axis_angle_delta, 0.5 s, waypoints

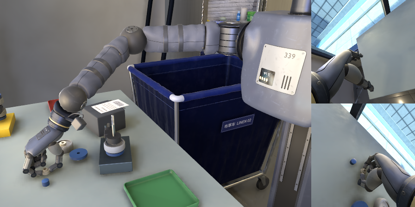R 708 -251 -2, 0 0 -100, 100 2 0, 6, tips 18 32 106, 18 61 107, 6 43 72, -10 40 64, -21 39 57. L 466 362 229, 0 0 -100, -100 0 0, 96, tips 15 12 123, 21 -106 124, 4 -106 125, -13 -107 122, -28 -104 102. Base. Camera 764 430 465, -48 -79 -39, -85 52 -1

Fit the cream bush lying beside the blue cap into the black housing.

right position: -1.3 0.5 6.4; gripper: 0.0; thumb: 0.0 0.3 -0.1; index: 0.0 -0.4 -0.1; middle: 0.0 0.0 -0.5; ring: 0.0 0.0 -0.5; little: 0.0 0.1 -0.4
left position: 0.0 0.0 0.0
base: 0.0 0.0 0.0
